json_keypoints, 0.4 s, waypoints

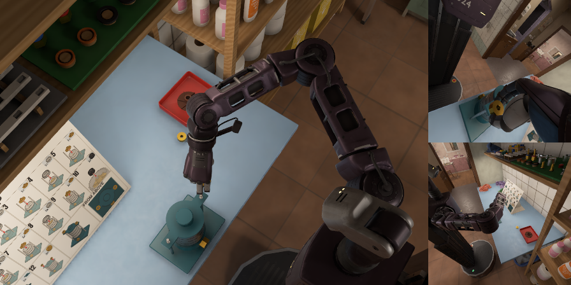R 402 -30 205, 0 0 -100, -50 87 0, 21, tips 13 23 104, 20 58 105, 5 56 106, -8 36 47, -18 35 43. Base. Camera 160 277 1305, 24 -33 -91, -81 -59 1
{"arm": {"points": [402.2, -30.5, 324.7, 412.1, -48.1, 204.6, 391.6, -12.1, 204.8], "thumb": [12.8, 22.9, 104.0], "index": [19.6, 57.8, 105.0], "middle": [5.0, 56.0, 105.7], "ring": [-8.5, 36.1, 47.1], "little": [-18.3, 35.3, 42.8]}, "base": [0.0, 0.0, 0.000]}

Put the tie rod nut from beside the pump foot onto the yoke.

{"arm": {"points": [398.6, -17.8, 325.1, 408.9, -26.7, 205.1, 389.2, -9.0, 205.1], "thumb": [13.6, 33.5, 101.1], "index": [19.7, 52.8, 103.9], "middle": [5.0, 50.1, 103.7], "ring": [-8.9, 35.5, 47.6], "little": [-18.0, 35.3, 42.7]}}
